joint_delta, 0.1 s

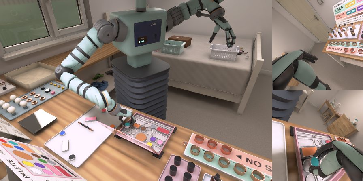R joints -8 56 -17 113 -121 62 115, 298 -291 44, 0 0 -100, 45 90 0, 21, tips 11 23 104, 20 57 105, 5 57 105. L joints 113 79 -88 131 -127 86 -124, 418 177 411, 0 0 -100, -100 0 0, 81, tips 13 10 103, 18 -89 104, 3 -90 105. Torso joints 324. Base. Camera 863 -554 642, -73 43 -53, 53 85 -4

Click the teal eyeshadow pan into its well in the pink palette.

R501497498493501498495486t500511497i499495499m500495498 B500500500
